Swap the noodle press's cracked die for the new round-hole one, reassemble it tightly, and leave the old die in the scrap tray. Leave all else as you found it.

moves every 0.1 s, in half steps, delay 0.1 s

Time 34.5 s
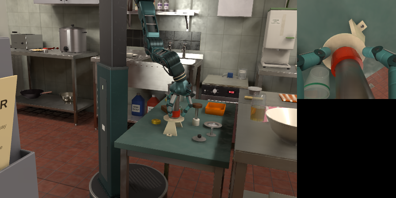C515 R534593549482598503402482511066t500459653i536521652m465520652e508524612

R500500500498612499500
R500500500500608500500t500503500i498499500m502499500
R500500500500586500500t500506500i496498500m504498500
R500500500500558500500
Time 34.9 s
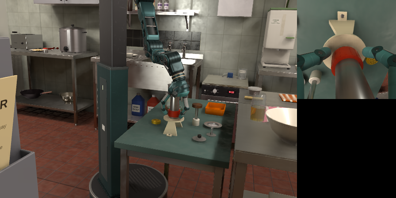C515 R533593549490598515444483581062t500462653i535520652m466520652e508528618

R500500500500528500500t500505500i496498500m504498500
Rt500501500i499500500m501500500
R502500501500494500500t500509497i490494497m510494497
R501500503499480502500t500517494i480489492m520488492
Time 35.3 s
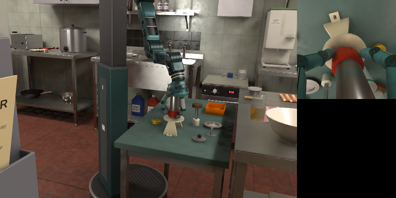C515 R533593549492598515453483587053t500466652i531518652m469518652e508528618

R501500503500446500500t500521492i476486489m525486489
R501498503500410500500t500518494i479488492m521488492
R500498504500392500500t500515495i482489493m519489493
R500498504500388500500t500513496i484491494m516491494
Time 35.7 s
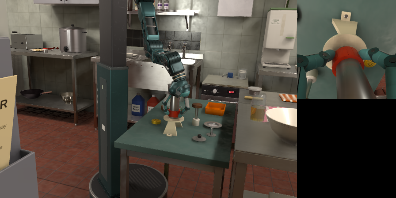C515 R534593549486598510420483557049t500468652i529517651m471517652e508528617

R498498504502388501500t500511496i486492495m514492495
R498498504502388501500t500510497i488493496m512493496
R497498503500388500500t500509497i489493496m511493496
R497498501500388500500i489494497m511494497
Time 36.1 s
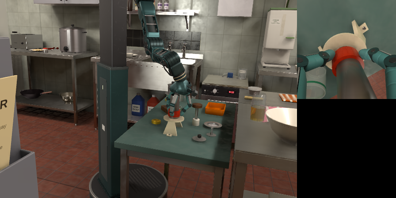C515 R534593550483598494406482470050t500468652i529517652m471517652e508523610

R496498500500388500500t500509498
R496498500500388500500
R496498498500388500500
R496498498501388503500t500508498i491494497m510494497
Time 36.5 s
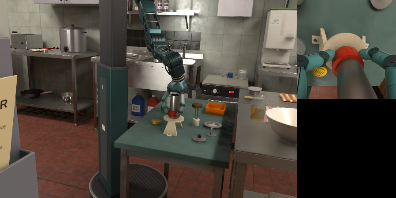C515 R533593550493598484458483411050t500468652i529517652m471517652e511517605

R497498497499388502500t500506498i493496498m507496498
R497498497499388502500t500505498i495497498m505497498
R497496497500388500500t500504499i496498499m504497499
R498496495499388502500
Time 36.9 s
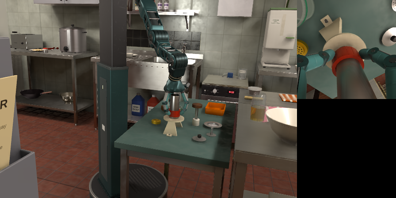C515 R533593550505599484527483405051t500467652i530517652m470517652e514514603

R500498496497388501500t500507498i492495498m508495498
R500498496498388499500t500508497i491494497m509494497
R501496494498388499500i492495497m508495497
R502496495497388501500t500507498
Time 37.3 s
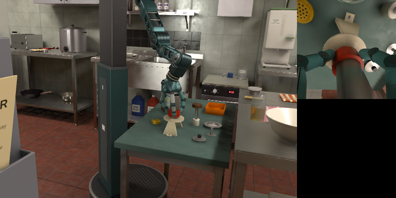C515 R533593550516598493587482455051t500468652i530517652m470517652e515516605

R502498495497386501500
R503500497498386499500t500509498i490493497m511493497
R503500497498388499500t500510497i488493496m512493496
R503498497498388499500
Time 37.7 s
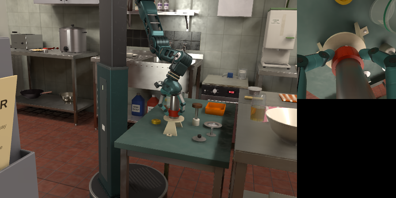C515 R533592550516598508588482543050t500467652i529517652m471517652e514523613

R504498500500388500500t500509497i490493496m510493496
R504500500500388500500t500508498i491494497m509494497
R504500500498388499500i492495497m508494497
R500498500498394499500t500507498i492495498
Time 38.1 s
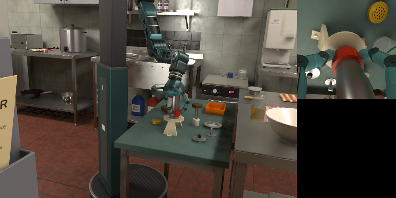C515 R533592549505598517528482594050t500467652i530517652m471517652e511527617

R500498500498414499500i492495498m508495498
R500500500500438500500i493495498m508495498
R500500500500466500500i493495498m507495498
Rt500506498i493495498m507495498
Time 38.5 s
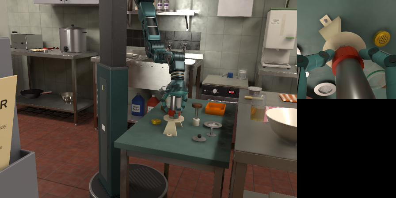C515 R534592549497598517483483597051t500467652i530517652m470517652e510528618

Ri494495498m507495498
Ri494496498m506495498
Ri494495498m507495498
Ri493495498m507495498
Rt500503499i497497499m504497499
R500504500500498500500t500501500i500500501m500500501
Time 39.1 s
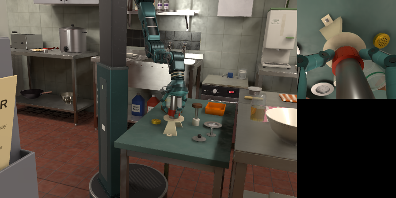C515 R533592549497599517481483597051t500467652i530517652m470517652e509528618

Rt500499500i501501500m499500500
R499502502500498500500t500498500i501501500m499501500
Rt500498500i502501500m498501500
R500500500500498500500t500497500i502501500m497501500
